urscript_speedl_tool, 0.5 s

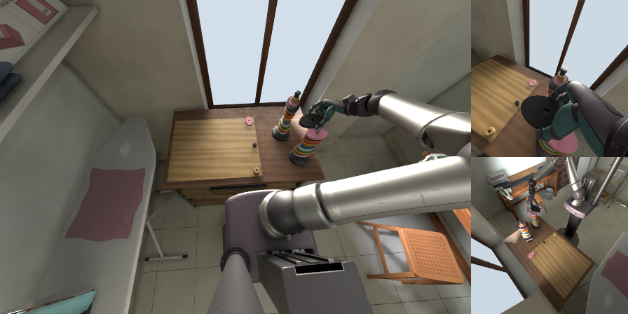R 346 542 473, -41 91 -8, -19 0 98, 48, tips 15 2 125, 15 86 126, 7 45 63, -10 42 56, -22 42 51. Base. Camera 1713, 0 89 46, 100 0 0

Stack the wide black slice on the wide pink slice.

speedl(in_tool([-0.089, -0.012, -0.025, -0.06, 0.01, 0.14]), a=5)
rq_move(168)
set_thumb([0.000, 0.000, 0.000])
set_index([0.000, 0.000, 0.000])
set_middle([0.000, 0.000, 0.000])
set_ring([0.000, 0.000, 0.000])
set_little([0.000, 0.000, 0.000])
set_base([0.000, 0.000, 0.000])
